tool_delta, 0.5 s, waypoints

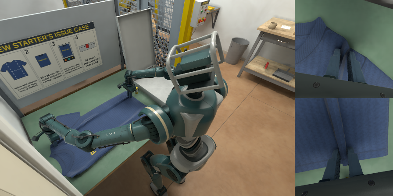R -131 893 926, -4 100 -3, -71 -1 70, 16. L -562 892 486, -15 98 -13, -70 -1 71, 15. Base. Camera 907, 1 70 71, 100 -2 0

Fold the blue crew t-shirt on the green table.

R499493504501500500491 L500493504501500500490 B500500500
